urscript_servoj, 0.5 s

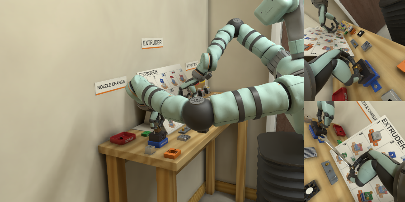R joints 138 66 -122 127 83 -59 108, 502 -137 123, -1 0 -100, 99 10 -1, 0, tips 15 29 91, 15 49 92, 5 29 64. L joints 83 40 -51 69 135 -98 -31, 581 77 64, 0 1 -100, 23 97 1, 4, tips 15 -27 90, 17 -50 92, 6 -38 53. Torso joints 164. Base. Camera 295 1051 404, 29 -93 -22, -96 -29 -4
servoj([2.4148, 1.1497, -2.1253, 2.2188, 1.4462, -1.0265, 1.8926]) # right
rq_move(255) # right
set_thumb([0.015, 0.029, 0.091]) # right
set_index([0.015, 0.049, 0.092]) # right
set_middle([0.005, 0.029, 0.064]) # right
servoj([1.4414, 0.7017, -0.8854, 1.2121, 2.3591, -1.7191, -0.5434]) # left
rq_move(242) # left
set_thumb([0.015, -0.027, 0.090]) # left
set_index([0.017, -0.050, 0.092]) # left
set_middle([0.006, -0.038, 0.053]) # left
set_torso([0.164])
set_base([0.000, 0.000, 0.0000])

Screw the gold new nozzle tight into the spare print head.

servoj([2.4129, 1.1486, -2.1253, 2.2160, 1.4463, -1.0251, 1.8908]) # right
set_thumb([0.019, 0.055, 0.070]) # right
set_index([0.022, 0.025, 0.070]) # right
servoj([1.4350, 0.9308, -1.0624, 1.7493, 1.5442, -1.2452, 0.7990]) # left
rq_move(241) # left
set_thumb([0.015, -0.028, 0.090]) # left
set_index([0.016, -0.052, 0.092]) # left
set_middle([0.006, -0.036, 0.060]) # left
set_base([0.000, 0.000, 0.0001])
